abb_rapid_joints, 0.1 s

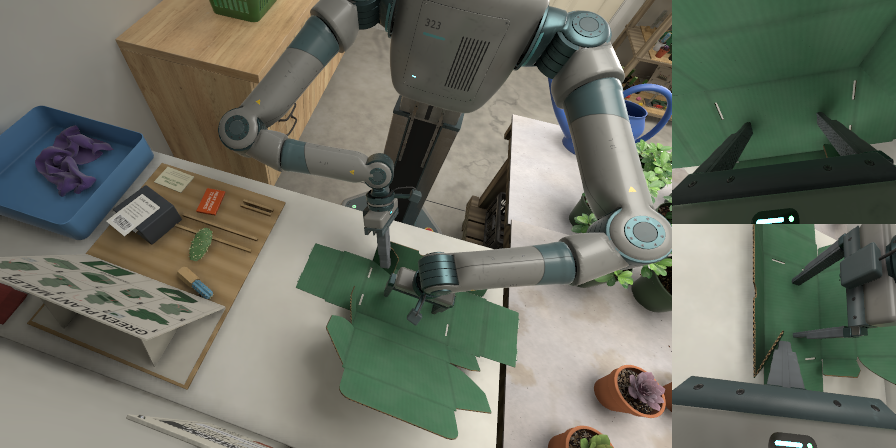R joints 60 27 -93 125 29 -75 16, 499 19 55, 42 34 -84, 91 -15 40, 0. L joints 74 27 -99 93 82 -78 68, 560 116 16, -14 0 -99, 1 -100 0, 120. Torso joints 808. Base. Camera 929 -10 875, -51 -14 -85, -35 94 5
T_ROB_R: MoveAbsJ [59.5,27.2,-93.5,125.3,28.8,-75.4,15.9], vmax, fine, tool0;
T_ROB_R: g_MoveTo 0.0;
T_ROB_L: MoveAbsJ [74.3,27.1,-99.3,93.0,82.5,-77.7,67.6], vmax, fine, tool0;
T_ROB_L: g_MoveTo 119.7;
Set_torso [808.1];
Set_base [0.0,0.0,0.0];

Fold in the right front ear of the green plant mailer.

T_ROB_R: MoveAbsJ [64.4,31.8,-92.3,127.3,36.8,-75.0,12.4], vmax, fine, tool0;
T_ROB_R: g_MoveTo 19.0;
T_ROB_L: MoveAbsJ [73.4,27.0,-99.6,92.0,82.5,-77.2,66.8], vmax, fine, tool0;
T_ROB_L: g_MoveTo 120.0;
Set_base [-0.1,0.0,0.0];
